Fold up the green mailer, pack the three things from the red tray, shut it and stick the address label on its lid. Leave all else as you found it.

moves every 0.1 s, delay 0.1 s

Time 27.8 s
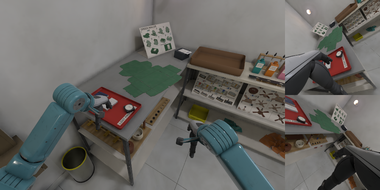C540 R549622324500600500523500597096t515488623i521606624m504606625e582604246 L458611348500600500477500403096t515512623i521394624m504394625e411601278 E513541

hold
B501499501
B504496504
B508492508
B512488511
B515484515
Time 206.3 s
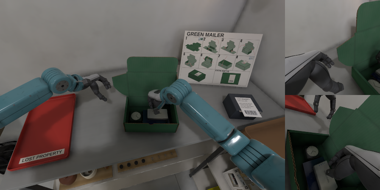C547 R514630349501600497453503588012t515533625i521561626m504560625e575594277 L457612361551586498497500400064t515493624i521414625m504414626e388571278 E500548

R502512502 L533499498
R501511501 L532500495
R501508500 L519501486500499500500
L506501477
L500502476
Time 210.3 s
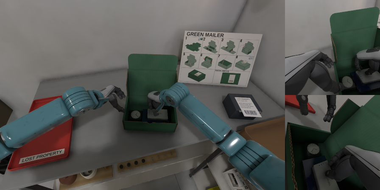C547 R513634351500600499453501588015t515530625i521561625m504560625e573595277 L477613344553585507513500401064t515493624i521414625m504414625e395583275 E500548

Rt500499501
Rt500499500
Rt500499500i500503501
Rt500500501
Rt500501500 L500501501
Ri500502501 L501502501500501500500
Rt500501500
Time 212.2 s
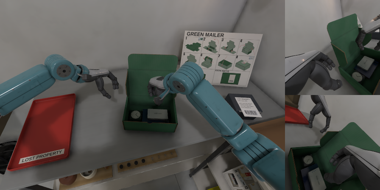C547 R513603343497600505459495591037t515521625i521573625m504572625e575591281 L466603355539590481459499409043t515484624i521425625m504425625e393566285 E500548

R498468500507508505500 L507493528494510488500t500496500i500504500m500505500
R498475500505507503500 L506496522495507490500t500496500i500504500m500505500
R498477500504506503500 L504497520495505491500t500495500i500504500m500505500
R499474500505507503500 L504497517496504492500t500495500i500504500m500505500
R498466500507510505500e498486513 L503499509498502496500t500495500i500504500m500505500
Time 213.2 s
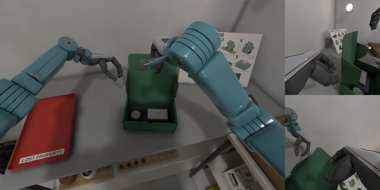C547 R510563348487593534497466594037t515521625i521573625m504572625e571575295 L471598371554574460441500420016t515470625i521438625m504441626e419560302 E500548

R497492549497506499500e498461517 Lt500495500i500504500m500506500
R499498544497505499500e492472512 Lt500495500i500504500
R499509525497503500500e494493503 Lt500495500i500504500
R500519507498501500500e500507498 Lt500495500i500505500
R500523499498500500500 Lt500495500i500505500
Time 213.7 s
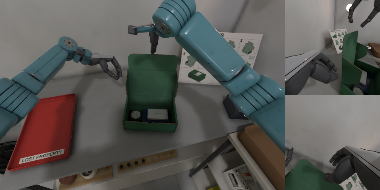C547 R510560369492595530508470595037t515521625i521573625m504572625e568559302 L471598371554574460440500420001t516463625i521444625m504449626e420560302 E500548

R500522498498499500500
R500522498498499500500 Lt501489496i499506497m500504498
R500519498498500500500 Lt502477490i499514494m501508496
R500511499 Lt504469484i498520490m501510494
Lt503478489i498515493m501506496
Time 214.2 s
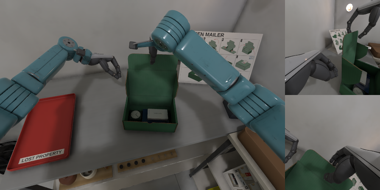C547 R509572368492596527507474596037t515521625i521573625m504572625e569565300 L471598371554574460440500420000t515456624i521448625m504451625e419560302 E500548

Lt501488494i498509496m500503498
Lt501497498i500504498m499500500
Lt500502500i502501500m499498501
Lm499498501
Li500501500
L500500499i500501499
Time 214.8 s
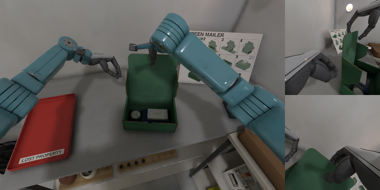C547 R509573368492596526507474596037t515521625i521573625m504572625e569565299 L471598371554574460441500420000t515457623i522447626m504451625e419560302 E500548

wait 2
L500500500m500501500
Rt500502500i500499500m500498500 Li499501500
Rt500506500i500495500m500495500
Rm500495500 Lt500499500i499502500m501500500
Rt500506500i500495500m500495500
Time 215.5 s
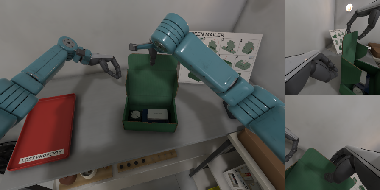C547 R509573368492596526507474596033t515523625i521571625m504570625e569565299 L471598371554574460441500420000t515457623i522447625m503451625e419560302 E500548

Rt500505500i500495500m500495500
Rt500505500i500495500m500495500 Lt500498499
Rt500505500i500495500m500494500 Li500502499
Rt500505500i500495500m500494500
Rt500505500i500495500m500494500
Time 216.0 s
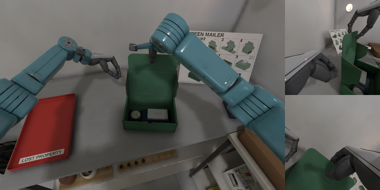C547 R509573368492596526507474596017t515531625i521563625m504562626e569565299 L471598371554574460440500420000t515457623i521447626m504450625e419560302 E500548

Rt500505500i500495500m500494500
Rt500505500i500495500m500494500
Rt500505500i500495500m500494500 Lt501497500i499502499
Rt500506500i500495500
Rt500503499i500495500m500498499
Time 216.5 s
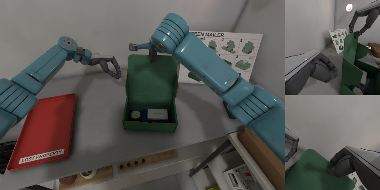C547 R509572368492596526507474596002t515538625i521556626m504554626e569565299 L471598371554574460440500420000t515457623i521447625m504450625e419560302 E500548

Rt501517493i499491496m500493496 Lm500501499
Rt503529486i498483491m501489494 Lt500498499
R500501500t505536481i498479488m501487493 Li500502499
R500501500
Rm501486492
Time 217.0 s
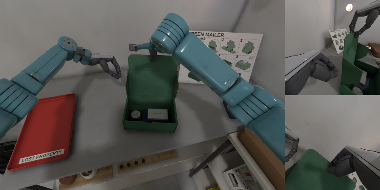C547 R509573368492596526507474596000t514541624i517553625m504553626e569566299 L471598371554574460440500420000t515457624i521447625m504450625e419560302 E500548

R500501500t505533482
R500502500
hold
R499503500
hold
hold
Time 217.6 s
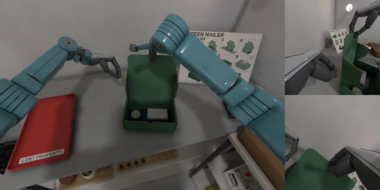C547 R510573368492596527507474596000t517541624i522553625m509553626e569566299 L471598371554574460440500420000t515457623i521447625m504450625e419560302 E500548

R498503491509500500500
R497504482518499499500m496485491
R497505478522499499500
R496506479523499499500
R497508480524499498500e515520483
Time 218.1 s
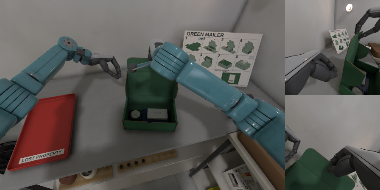C547 R509573362493586550506450586000t516542624i522554625m507553626e574572295 L471598371554574460440500420000t515457623i521447625m504450625e419560302 E500548

R497510479526500498500e514520481
R498512479528500499500e512522480
R498513481527500499500e510521480 L501500501
R498514485524500499500t504531484i497477488e506518483 L507500503500499500500
R498514488521500499500 L514499505
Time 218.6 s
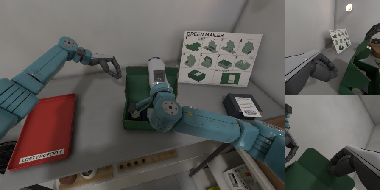C547 R508576353495553585504415553000t516543623i522555625m507554626e580583286 L472598371554574460441500419000t515457623i521447625m504450625e419560302 E500548

R498515489519499498500 L518499504
R498516490518499498500 L519499503
R498520492519500499500 L518500502500499500500
R498524494518500499500 L519500501i500503500
R498526496513499499500 L519501500
